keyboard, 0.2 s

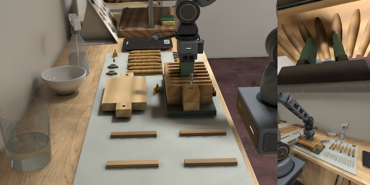R 131 455 1215, 0 100 0, 1 0 100, 37. Base. Camera 557, -1 40 92, 100 3 0

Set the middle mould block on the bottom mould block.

> z15
